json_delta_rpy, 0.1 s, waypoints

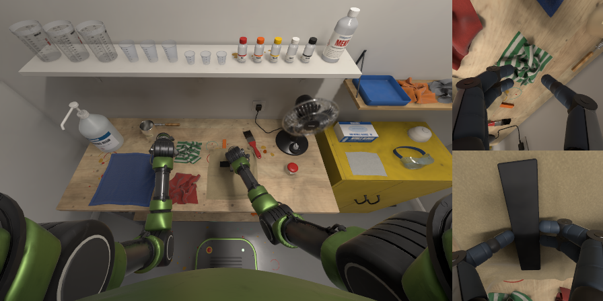R 574 -42 918, 0 0 -100, -100 0 0, 32, tips 0 -27 129, 12 22 130, -12 23 130. L 600 286 1062, 34 0 -94, 81 50 29, 40, tips 0 29 145, 12 -28 146, -12 -28 146. Base. Head 0 58. Camera 103 1 1836, 53 0 -85, 0 -100 0

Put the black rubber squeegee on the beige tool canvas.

{"right": {"position": {"x": 0.1, "y": 0.3, "z": -6.4}, "rotation": {"roll": 3.3, "pitch": 0.0, "yaw": 0.0}, "grip": 0.15, "thumb": {"thumb_x": 0.0, "thumb_y": 3.2, "thumb_z": -0.5}, "index": {"index_x": 0.0, "index_y": -2.7, "index_z": -1.2}, "middle": {"middle_x": 0.0, "middle_y": -2.0, "middle_z": -0.8}}, "left": {"position": {"x": -0.5, "y": -0.4, "z": 0.1}, "thumb": {"thumb_x": 0.0, "thumb_y": 0.1, "thumb_z": 0.2}, "index": {"index_x": 0.0, "index_y": -0.7, "index_z": 0.3}, "middle": {"middle_x": 0.0, "middle_y": -0.1, "middle_z": -0.1}}, "base": {"forward": 0.1, "left": 0.0, "turn_left": 0.0}, "head": {"pan": -0.5, "tilt": -0.1}}
